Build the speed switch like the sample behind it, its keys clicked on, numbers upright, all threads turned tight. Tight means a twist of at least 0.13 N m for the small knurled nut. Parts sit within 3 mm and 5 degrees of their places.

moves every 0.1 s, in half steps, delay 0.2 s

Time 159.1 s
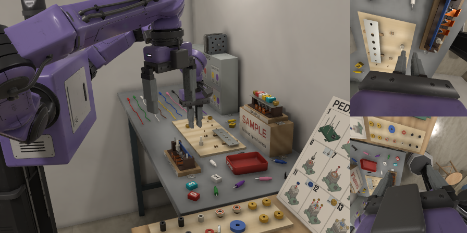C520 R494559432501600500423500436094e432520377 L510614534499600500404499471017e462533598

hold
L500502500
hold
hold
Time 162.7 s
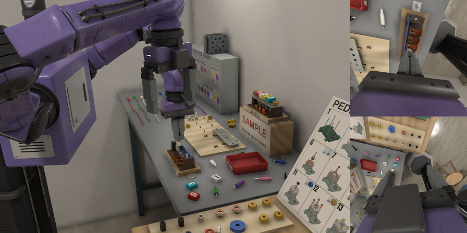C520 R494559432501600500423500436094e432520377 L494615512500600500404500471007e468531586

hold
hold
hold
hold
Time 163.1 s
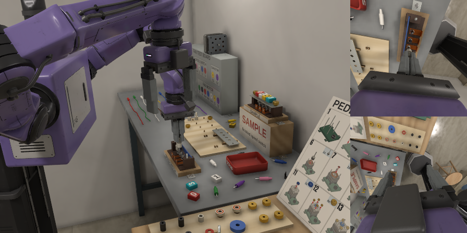C520 R494559432501600500423500436094e432520377 L494616512500600500404500471007e469531586

hold
L500504500
L500508500
L499512502
L500514500
L500520500
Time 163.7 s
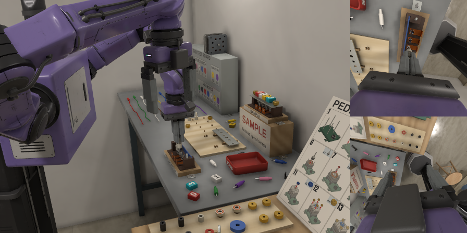C520 R494559432501600500423500436094e432520377 L494617512500600500404500471007e469531586

L500524500
hold
L500510500
L500502500
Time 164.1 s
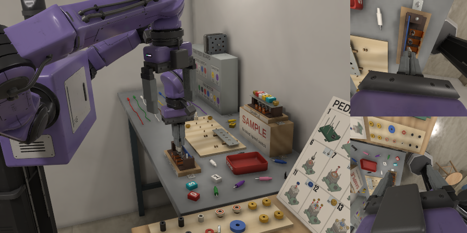C520 R494559432501600500423500436094e432520377 L495620512500600500404500471007e470533586

hold
hold
L500500500500500500510
hold
hold
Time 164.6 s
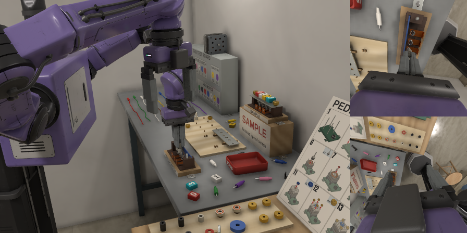C520 R493559432501600500423500436094e432520377 L495621512500600500404500471008e470533586

hold
L500492500
L500476500
L502460521
L507452558
L512458599
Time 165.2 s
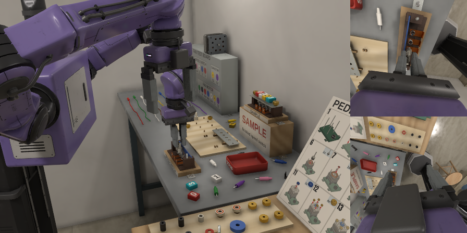C520 R494559432501600500423500436094e432520377 L495620512500600500404500471017e470533586

L516472625
L516486637
L517496642
L517500642
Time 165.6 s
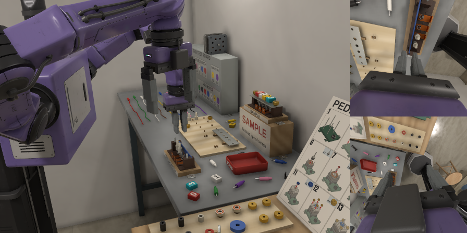C520 R493559432501600500423500436094e432520377 L496612526500600500404500471017e461531597

L517502642
L517502642
L517500643
L517500643
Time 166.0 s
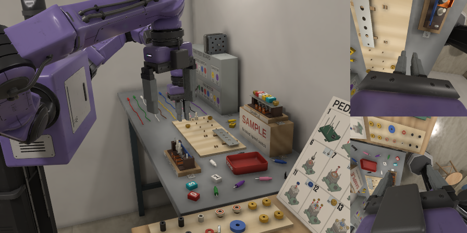C520 R494559432501600500423500436094e432520377 L499612550500600499404500471017e447535613

L519502644
L519506642
L517514642
L516526625
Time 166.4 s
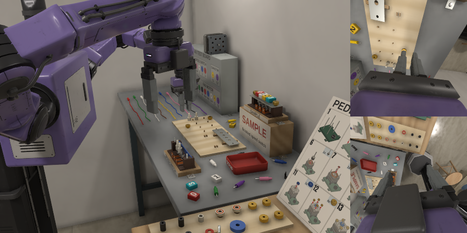C520 R494559432501600500423500436094e432520377 L502612574500600499404500471017e434542622

L512540594
L506538560
L504526530
hold
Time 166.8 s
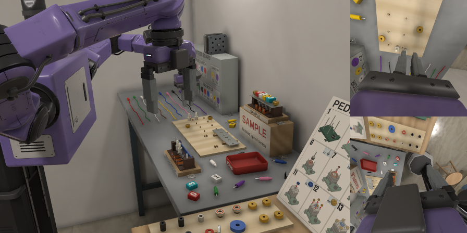C520 R493559432501600500423500436094e432520377 L504615596500600499404500471017e427549626

hold
hold
hold
hold
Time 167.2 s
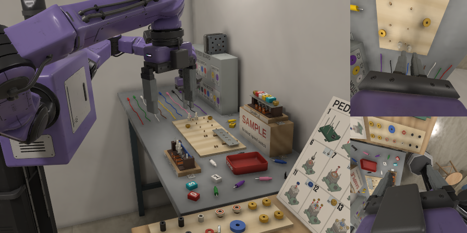C520 R494559432501600500423500436094e432520377 L505619600500600500404500471017e426550626

hold
L499518498500500500503
L499536498
L498548499
L500544500
L500528500
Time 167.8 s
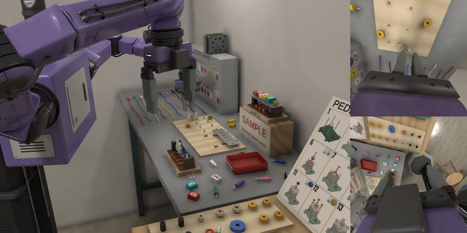C520 R493559432501600500423500436094e432520377 L505622599500600500404500471020e427550626

hold
L498502499
hold
hold
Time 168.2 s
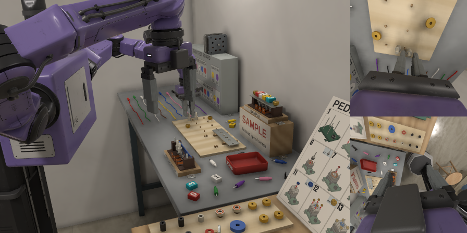C520 R494559432501600500423500436094e432520377 L505627600500600500404500471020e428551626

L500500500500500500480
hold
hold
hold
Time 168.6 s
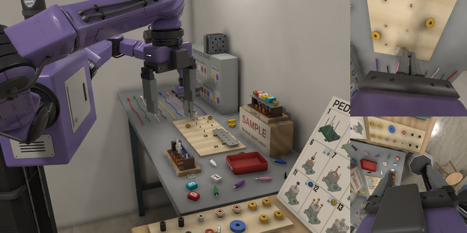C520 R494559432501600500423500436094e432520377 L504627600500600500404500471008e428551626

L500494500
L500464500
L501430498
L498406477
L495402451500500500500
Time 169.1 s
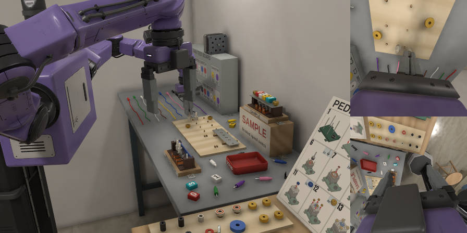C520 R494559432501600500423500436094e432520377 L505624600500600500404500471006e427551626

L491422419
L489448395
L488476378
L487490372
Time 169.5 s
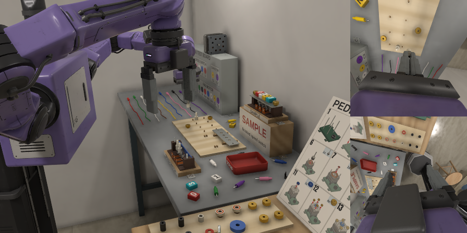C520 R493559432501600500423500436094e432520377 L504610593500600500404500471006e427547625

L486498370
L486500370
L486500370
L488500370
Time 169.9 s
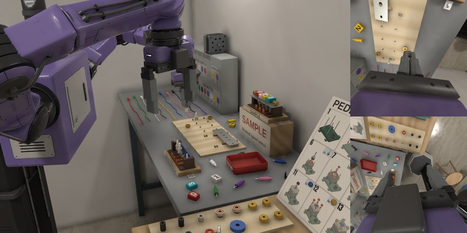C520 R494559432501600500423500436094e432520378 L502606569500600501404500471006e435538620

L488502370
L488502370
L488502370
L488500368
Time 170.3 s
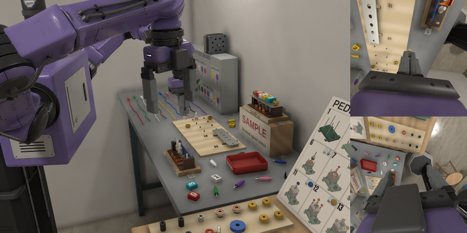C520 R494559432501600500423500436094e432520378 L500606549500600501404500471006e447531611

L488502368
L488508370
L488522377
L490536392
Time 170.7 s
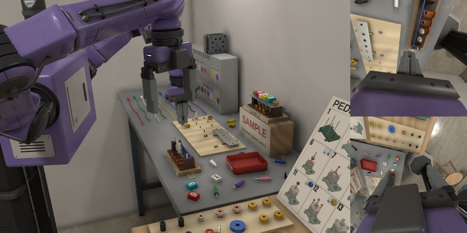C520 R494559432501600500423500436094e432520378 L498606524500600501404500471006e459527597

L493546428
L497548464
L501536490
L500520500
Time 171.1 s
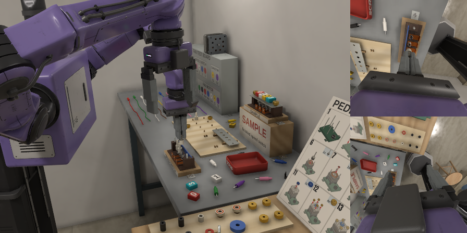C520 R494559432501600500423500436094e432520377 L496612507500600501404500471006e469528582

hold
hold
hold
hold
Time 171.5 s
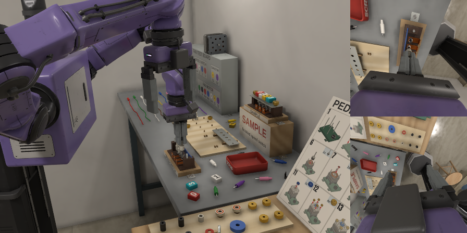C520 R494559432501600500423500436094e432520377 L496616506500600500404500471006e471530581

hold
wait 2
L500504500
L498508499
L498512499
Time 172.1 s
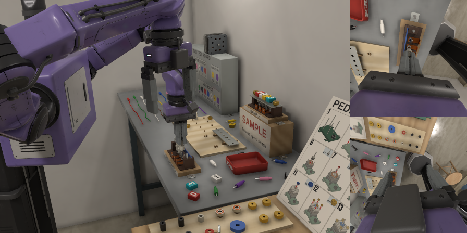C520 R494559432501600500423500436094e432520377 L496616506500600500404500471006e471530581

L498514499
L500520500
L500524500
L500520500
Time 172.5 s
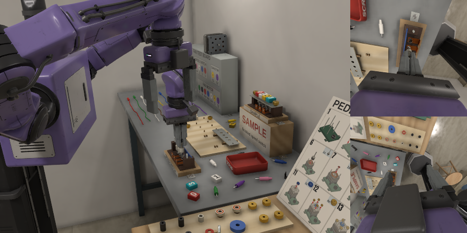C520 R494559432501600500423500436094e432520377 L496617506500600500404500471006e471531580

hold
hold
hold
hold
L500502500500500500511
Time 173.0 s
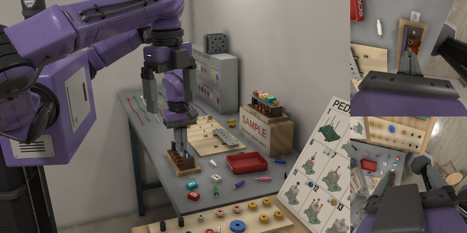C520 R493559432501600500423500436094e432520377 L496621506500600500404500471006e472533580

hold
hold
hold
L499490502
